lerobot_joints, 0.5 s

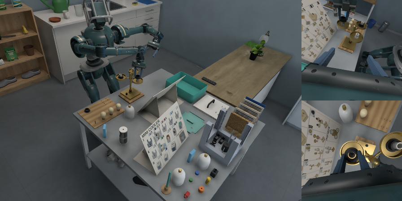R joints 105 1 -102 67 97 -95 -57, 525 -4 253, 11 -23 -97, -87 -50 2, 35. L joints 65 86 -58 111 -41 68 -62, 394 263 309, 14 -81 -57, -99 -17 0, 99. Torso joints 366. Base. Camera 1527 -1063 1193, -48 61 -63, 74 67 8
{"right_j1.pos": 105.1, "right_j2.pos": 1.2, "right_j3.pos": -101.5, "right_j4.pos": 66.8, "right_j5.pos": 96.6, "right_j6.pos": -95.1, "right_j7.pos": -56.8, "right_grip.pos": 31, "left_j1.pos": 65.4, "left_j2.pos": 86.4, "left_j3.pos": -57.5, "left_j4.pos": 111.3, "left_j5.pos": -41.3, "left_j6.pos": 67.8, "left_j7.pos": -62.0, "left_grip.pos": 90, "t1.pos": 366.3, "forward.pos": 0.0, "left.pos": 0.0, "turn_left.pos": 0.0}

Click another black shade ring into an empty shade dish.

{"right_j1.pos": 104.2, "right_j2.pos": 1.3, "right_j3.pos": -101.9, "right_j4.pos": 67.2, "right_j5.pos": 95.9, "right_j6.pos": -94.3, "right_j7.pos": -56.4, "right_grip.pos": 0, "left_j1.pos": 65.4, "left_j2.pos": 86.4, "left_j3.pos": -57.5, "left_j4.pos": 111.3, "left_j5.pos": -41.3, "left_j6.pos": 67.8, "left_j7.pos": -62.0, "left_grip.pos": 90, "t1.pos": 366.3, "forward.pos": 0.0, "left.pos": 0.1, "turn_left.pos": 0.0}
